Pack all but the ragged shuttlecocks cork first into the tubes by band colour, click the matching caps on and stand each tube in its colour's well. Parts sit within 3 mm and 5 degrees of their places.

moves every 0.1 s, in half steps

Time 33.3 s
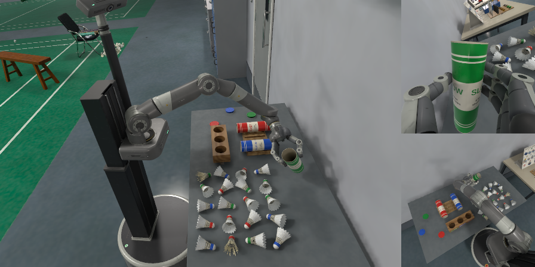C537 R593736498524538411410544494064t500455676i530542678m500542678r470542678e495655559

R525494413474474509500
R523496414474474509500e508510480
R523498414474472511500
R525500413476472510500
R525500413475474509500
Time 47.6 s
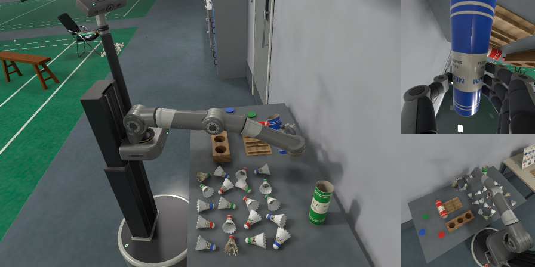C537 R590734558498531595405528489064t500455676i530543678m500542678r470542678e500681511

R531498479525524517500
R531504481523524517500
R528510482523524517500
R519522487525524517500
R512530492524524515500
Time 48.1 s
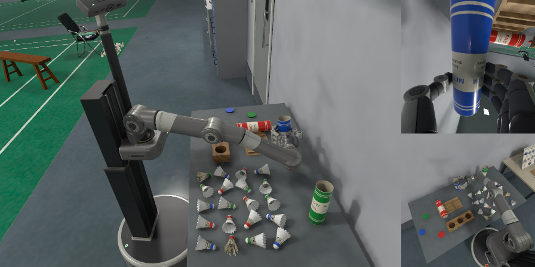C537 R598736553516510598402511515064t500455676i530543678m500542678r470542678e498690506

R504532494520520514500
R499524498515516512500
R498516501508510506500
R500506500503504501500
hold
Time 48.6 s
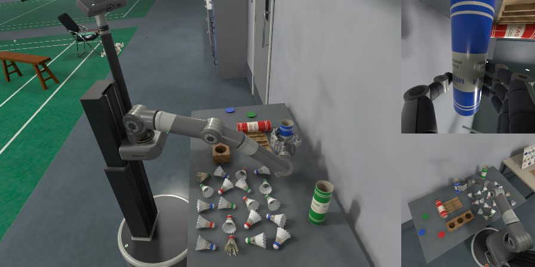C537 R599741553528500596404500528064t500455676i530543678m500542678r470542678e498689504

hold
R500516500
R500534500
R500540500
R501528502
